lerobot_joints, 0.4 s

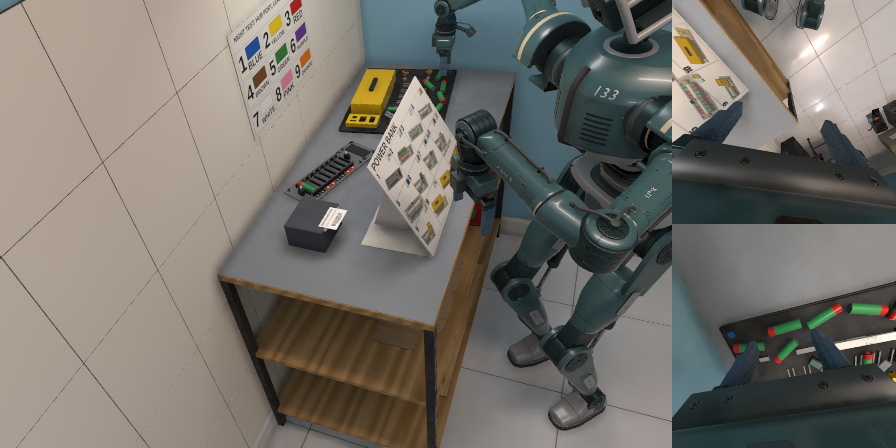R joints 56 119 -100 71 122 -60 -23, 63 -746 93, 0 0 -100, 58 81 0, 73. L joints 87 26 -75 106 91 -104 79, 411 67 223, 0 0 -100, 0 100 0, 110. Torso joints 415. Base. Camera 868 847 1044, -15 -72 -68, -94 31 -13
{"right_j1.pos": 55.6, "right_j2.pos": 118.8, "right_j3.pos": -99.6, "right_j4.pos": 70.5, "right_j5.pos": 122.4, "right_j6.pos": -60.0, "right_j7.pos": -23.1, "right_grip.pos": 66, "left_j1.pos": 86.6, "left_j2.pos": 26.3, "left_j3.pos": -74.7, "left_j4.pos": 105.7, "left_j5.pos": 90.8, "left_j6.pos": -104.0, "left_j7.pos": 79.1, "left_grip.pos": 100, "t1.pos": 414.5, "forward.pos": 0.0, "left.pos": 0.0, "turn_left.pos": 0.0}

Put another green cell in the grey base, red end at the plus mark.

{"right_j1.pos": 58.6, "right_j2.pos": 116.7, "right_j3.pos": -105.3, "right_j4.pos": 68.6, "right_j5.pos": 123.2, "right_j6.pos": -56.6, "right_j7.pos": -28.5, "right_grip.pos": 66, "left_j1.pos": 86.6, "left_j2.pos": 26.3, "left_j3.pos": -74.8, "left_j4.pos": 105.7, "left_j5.pos": 90.8, "left_j6.pos": -104.0, "left_j7.pos": 79.1, "left_grip.pos": 100, "t1.pos": 414.6, "forward.pos": 0.1, "left.pos": 0.1, "turn_left.pos": 0.0}
